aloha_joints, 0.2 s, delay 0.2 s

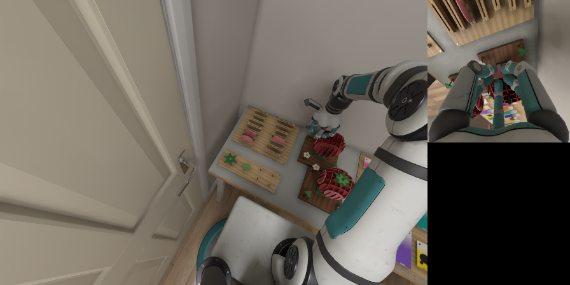R joints -5 33 99 -7 49 82, 610 28 155, 0 -9 -100, 30 -95 8, 20, tips 0 -18 146, 18 -6 147, 11 14 146, -11 15 147, -18 -5 147. Torso joints 710. Base. Camera 1 219 831, 44 24 -87, 48 -88 0
[-0.088, 0.569, 1.729, -0.116, 0.857, 1.433, 0.13, 0.000, -0.018, 0.146, 0.018, -0.006, 0.147, 0.011, 0.014, 0.146, -0.011, 0.015, 0.147, -0.018, -0.005, 0.147, 0.710, 0.000, 0.000, 0.000]

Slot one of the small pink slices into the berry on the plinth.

[-0.084, 0.590, 1.730, -0.118, 0.835, 1.433, 0.14, 0.000, -0.019, 0.146, 0.018, -0.006, 0.147, 0.011, 0.015, 0.146, -0.012, 0.015, 0.146, -0.019, -0.005, 0.147, 0.710, 0.000, 0.000, 0.000]
